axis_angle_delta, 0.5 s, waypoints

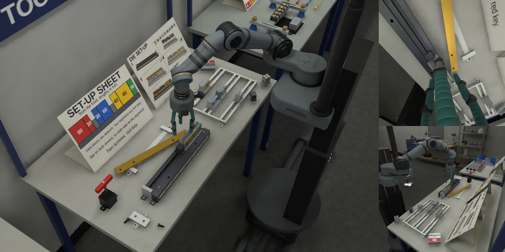R 439 421 990, 0 1 -100, 98 21 0, 67. Base. Camera -219 1428 2295, 36 -58 -73, -85 -53 0

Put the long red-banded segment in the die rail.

position: 4.6 -13.4 -1.4; rotation: -0.01 0.02 -1.00 45.0; gripper: 11.1
